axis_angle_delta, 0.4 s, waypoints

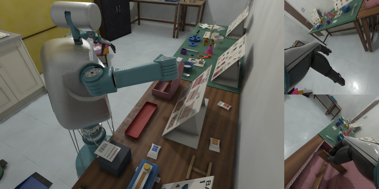R 573 -60 104, 7 2 -100, 85 53 7, 0, tips 15 41 124, 21 54 125, 4 55 125. L 348 448 138, 0 0 -100, -100 0 0, 96, tips 15 12 123, 21 -106 124, 4 -106 125. Base. Camera -34 -829 772, 37 67 -65, 87 -50 -2

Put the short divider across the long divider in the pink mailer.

right position: 0.2 -0.2 -1.1; rotation: -0.01 0.02 -1.00 0.5; thumb: 0.0 0.9 -0.3; index: -0.1 -0.6 -0.2; middle: 0.0 -0.4 -0.2
